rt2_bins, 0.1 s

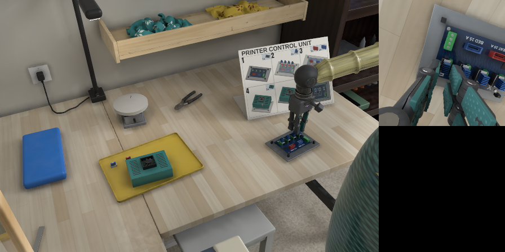R 541 -386 52, 1 1 -100, 21 98 1, 17. Camera 22 687 958, 57 -54 -62, -70 -71 -4

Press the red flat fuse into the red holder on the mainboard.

0 130 131 133 127 127 126 215
